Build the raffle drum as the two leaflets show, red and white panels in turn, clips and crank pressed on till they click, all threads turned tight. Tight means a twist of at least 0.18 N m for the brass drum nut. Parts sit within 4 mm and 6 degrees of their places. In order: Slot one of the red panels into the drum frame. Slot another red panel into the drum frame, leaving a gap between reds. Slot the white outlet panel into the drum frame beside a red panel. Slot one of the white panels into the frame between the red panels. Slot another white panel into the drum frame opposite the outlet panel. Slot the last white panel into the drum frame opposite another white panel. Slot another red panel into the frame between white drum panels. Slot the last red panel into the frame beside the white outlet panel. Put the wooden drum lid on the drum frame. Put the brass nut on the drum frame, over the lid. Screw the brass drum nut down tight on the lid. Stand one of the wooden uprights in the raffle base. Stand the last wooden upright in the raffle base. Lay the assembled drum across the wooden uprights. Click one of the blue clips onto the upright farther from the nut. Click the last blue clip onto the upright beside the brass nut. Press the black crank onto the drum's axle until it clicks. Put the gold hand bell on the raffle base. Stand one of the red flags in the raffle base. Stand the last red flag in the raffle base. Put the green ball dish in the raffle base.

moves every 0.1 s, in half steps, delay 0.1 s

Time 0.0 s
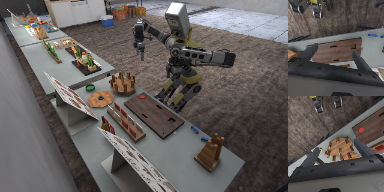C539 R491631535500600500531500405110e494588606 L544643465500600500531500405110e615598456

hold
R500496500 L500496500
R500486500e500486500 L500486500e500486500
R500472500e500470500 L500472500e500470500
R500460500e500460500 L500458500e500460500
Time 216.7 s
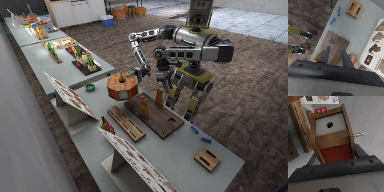C539 R470647474441502419499400499084e478609574 L534630426528594481442500418036e589573422

B504500500
B506500499
B507500499
B508500500
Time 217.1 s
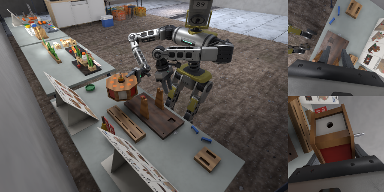C539 R469648473441502420499400499084e477609574 L533630425528594481442500418036e588573420

B509500501
B510500500
B510500500
B510500500
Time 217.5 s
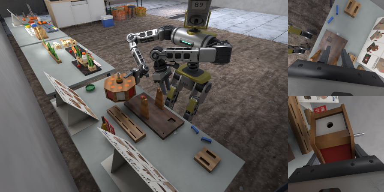C539 R466648470441502420499400499084e474609571 L530630423528594481442500418036e585573418

B510500500
B510500500
B510500500
B510500500
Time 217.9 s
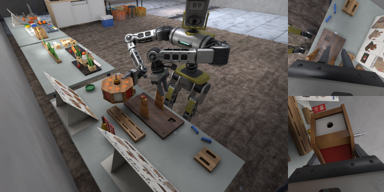C539 R462648468441502420499400499084e471609568 L527630420528594481442500418036e582573415

B509500500
B508500500
B506500500
B505500500
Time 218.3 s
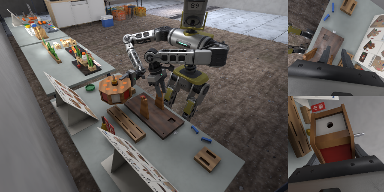C539 R459648465441502420499400499084e468609566 L524630417528594481442500418036e579573413

B504500500
B503500500
hold
hold
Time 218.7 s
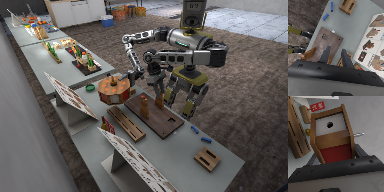C539 R458648464441502420499400499084e466609565 L522630416528594481442500418036e577573412

R502498502500500500500
hold
hold
hold
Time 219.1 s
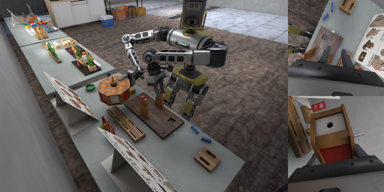C539 R458648464441504420498400497084e466608565 L522630416528594481442500418036e577573412

R500496500
hold
hold
hold
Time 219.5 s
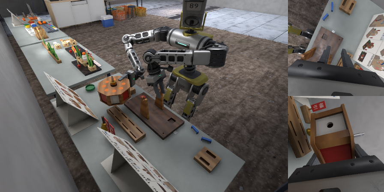C539 R458648464441504420498400497084e466608565 L522630416528594481442500418036e577573412

hold
hold
hold
hold
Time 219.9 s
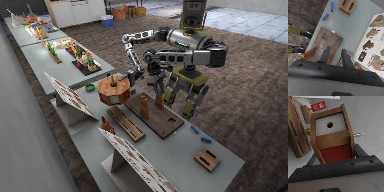C539 R458648464441504420498400497084e466608565 L522630416528594481442500418036e577573412

hold
hold
hold
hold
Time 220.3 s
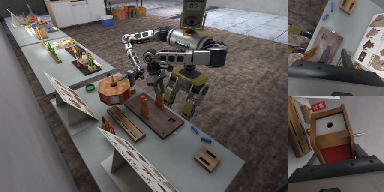C539 R458648464441504420498400497084e466608565 L522630416528594481442500418036e577573412

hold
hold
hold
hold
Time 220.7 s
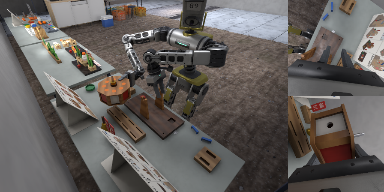C539 R458648464441504420498400497084e466608565 L522630416528594481442500418036e577573412

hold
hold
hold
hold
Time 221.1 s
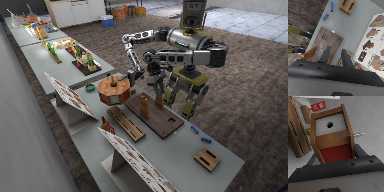C539 R458648464441504420498400497084e466608565 L522630416528594481442500418036e577573412

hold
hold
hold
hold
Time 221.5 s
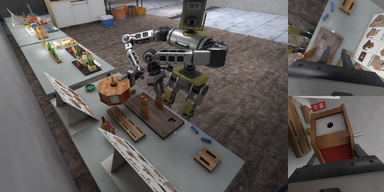C539 R458648464441504420498400497084e466608565 L522630416528594481442500418036e577573412

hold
R498492502496510490500 L511500494508518501500
R499490506496522478500 L522502486514538502500
R504488510497530472500 L531504478520552501500
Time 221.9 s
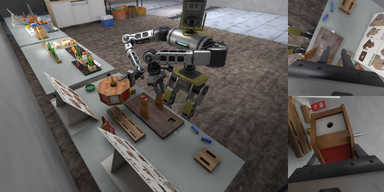C539 R458648464438506421494400497084e466608564 L523630416527595481438502421036e579574411

R504488511497532468500 L534506476522560500500
R502486514494534466500 L536504473523564502500
R504484513491536469500 L538504473521566504500e567510478
R506486513491538471500 L540504473519566507500e568510482
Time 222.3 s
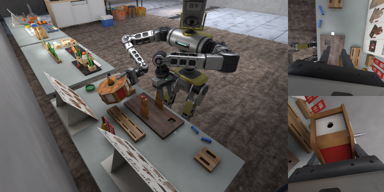C539 R458646467425524439468405502084e466609560 L530631411519597487411511455036e591577405

R506486513489538471500 L540504473517566505500e564516485
R506484513489538471500 L538504473515568507500e567516488
R509482515487540474500 L538504475514568508500
R509484515488540476500 L536502475512564508500
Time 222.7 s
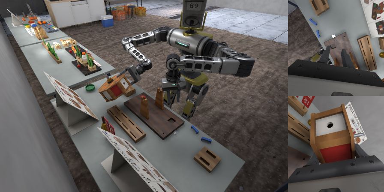C539 R459644470418542461448417519084e467610552 L538632405509599493401509504036e605580402

R510484512488540476500 L531502478512558508500
R510484512485540474500 L524502484507544507500
R512484512483540474500 L515502491505530505500
R512486512483538474500e504494477 L508500497
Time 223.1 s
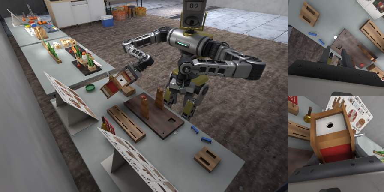C539 R462642473421559483440432543084e469613545 L545633400501600499411501545036e616583402

R512484510483536474500e497474484 L502500500500504500500
R514482510479536473500e495468493 L500500500
R516484509477534472500e494476503
R515484507477534472500e493474507
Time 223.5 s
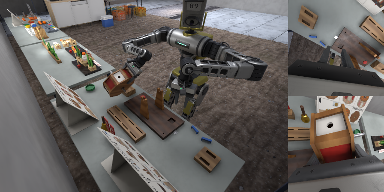C539 R464640476434575496443453567084e469609542 L546633400500600500414500551036e618584402

R515484506477534473500e492470512
R517484505475532474500e493470515
R517482505475532474500e492468522
R517482503475534472500e492464524
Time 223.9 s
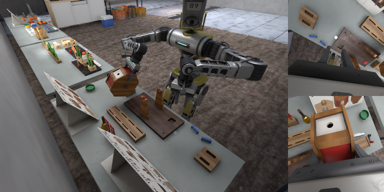C539 R468637477453588496454479586084e467604544 L546633400500600500414500551036e618584402

R517482503477536472500e493468528
R519482503479536473500e494466525
R517482503482534477500e496476523
R511488502487522486500
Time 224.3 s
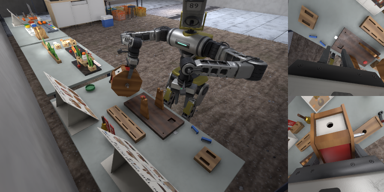C539 R471634478472596490477503597084e465597550 L546633400500600500414500551036e618584402

hold
R502496500
hold
hold
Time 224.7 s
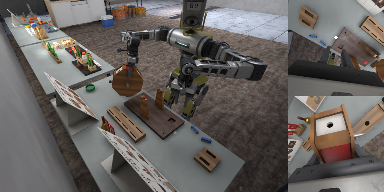C539 R473633478478597488487510599084e465597552 L546633400500600500414500551036e618584402

hold
R508490501492516487500
R516484501485534474500
R519482503485540470500
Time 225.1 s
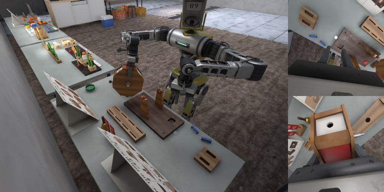C539 R474633478484598486496514599084e465597553 L546633400500600500414500551036e618584402

R518482501487540472500
R520482501489540471500
R522482498491542471500
R522486498493542469500
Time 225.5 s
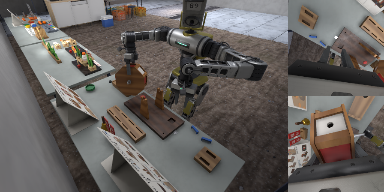C539 R478630478501598480530519593084e465599556 L546633400500600500414500551036e618584402

R522488496495540468500
R521492494497540470500
R521496490497540470500
R524500484499536472500
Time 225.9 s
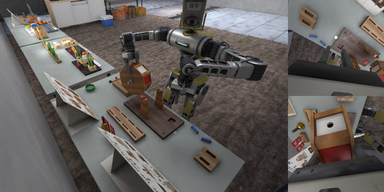C539 R483629477516595475561511578084e465602558 L546633400500600500414500551036e618584402

R526502475500530478500e501506492
R534504464500518486500e501502473
R541506452499508494500e503502459
R546508447
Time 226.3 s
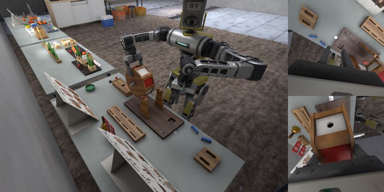C539 R489630471524593471576501565084e466604555 L546633400500600500414500551036e618584402

R547508445
R547508445
R545508445
R544506448
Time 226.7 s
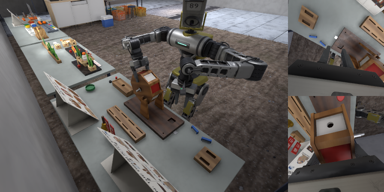C539 R499633459524593471576501565084e468605542 L546633400500600500414500551036e618584402

R541506452
R532504464
R521502478
R508498490
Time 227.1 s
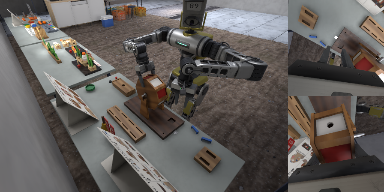C539 R507635450524593471576501565084e471606532 L546633400500600500414500551036e618584402

R504494497
R500494500
hold
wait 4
R499496504500500498500
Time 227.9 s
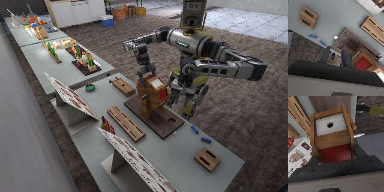C539 R508635449524593471576501565084e472606530 L546633400500600500414500551036e618584402

R495496507500502498500
R493498507
R497500505
R500502502
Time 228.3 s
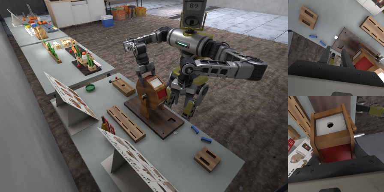C539 R507636450524593471577500564084e472606531 L546633400500600500414500551036e618584402

R502504500
R500506500
R500506500
R500506500
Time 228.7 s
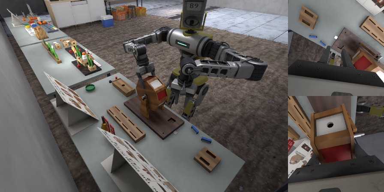C539 R507638450524593471576500564084e472607532 L546633400500600500414500551036e618584402

R500506502
R500506502
R500506500
R500508500
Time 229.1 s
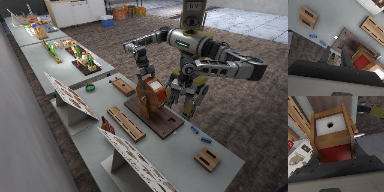C539 R507640450524593471576500564084e472608532 L546633400500600500414500551036e618584402

R500508500
R500506502
R500506502
R500504500
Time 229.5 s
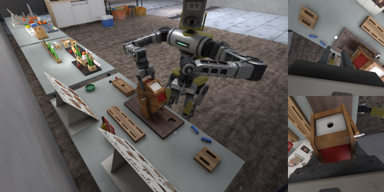C539 R507643450524593471576500564084e472609532 L546633400500600500414500551036e618584402

R500500500
hold
hold
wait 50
R500500500500500500520 L523528506505510493515
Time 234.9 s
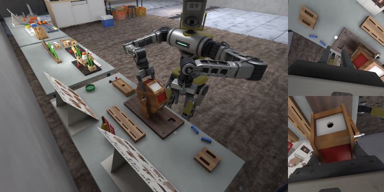C539 R507643450525592471577500564084e472610533 L546633400500600500414500551036e618584402

R500496500 L549560514508522486529
R495480505 L566584519511530482500
R490462512 L572592520513534480512e527528501
R485448519500498502500 L577598521515536479500e529526503
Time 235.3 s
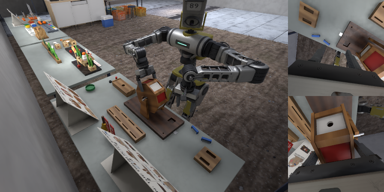C539 R507641450525592471576500564104e472609533 L554644402509600504422504562065e622588402

R483440521501494504500e490462512 L575600522517536481503e519528505
R478440526501482508500 L570602520519534480500e511530502
R473446533501468516500 L564602519519534482500
R466458540502452522500 L551596515518530485500
